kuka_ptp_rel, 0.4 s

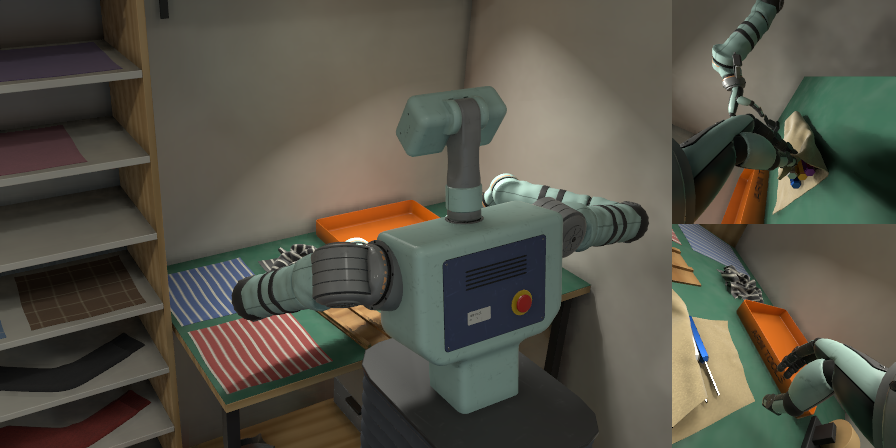R joints 14 77 -9 118 79 -55 31, 487 -340 113, 13 5 -99, 92 37 14, 34, tips 13 16 104, 18 63 105, 3 63 105. L joints 62 27 -68 102 61 -38 2, 419 -138 57, 22 -36 -91, 1 93 -37, 0, tips 12 -37 105, 19 -43 106, 3 -38 105. Torso joints 198. Base. Camera -899 811 1013, 78 -44 -44, -49 -87 2

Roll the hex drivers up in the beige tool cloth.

R: GRIP(34.5)
L: PTP_REL {A1 -5.16, A2 -1.55, A3 1.71, A4 8.20, A5 -15.32, A6 -9.25, A7 4.79}
